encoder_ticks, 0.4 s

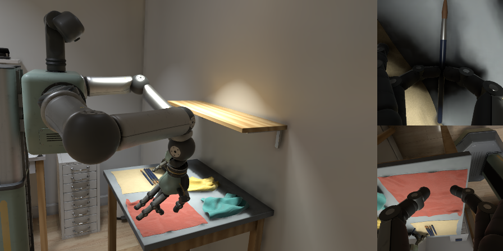R joints 114 88 -115 125 -80 12 -52, 366 -372 109, -1 25 -97, -100 0 1, 30, tips 0 -25 145, 23 103 129, 0 23 147, -23 98 133. L joints 98 6 -127 80 -70 2 -48, 586 133 4, 13 30 -94, 85 -53 -5, 3, tips 0 14 129, 23 -81 144, 0 -7 130, -23 -101 131. Torso joints 698. Base. Camera 72 -1086 560, 42 88 -22, 91 -42 7
3345,3044,742,3475,1135,2185,1462,30,0,-25,145,23,103,129,0,23,147,-23,98,133,3166,2118,604,2963,1247,2066,1497,3,0,14,129,23,-81,144,0,-7,130,-23,-101,131,698,0,0,2048

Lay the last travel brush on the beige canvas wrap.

3345,3044,742,3475,1134,2186,1462,31,0,-25,145,23,102,130,0,23,147,-23,103,129,3172,2124,608,2979,1246,2058,1506,0,0,10,126,23,-80,145,0,-1,127,-23,-96,135,698,0,0,2048
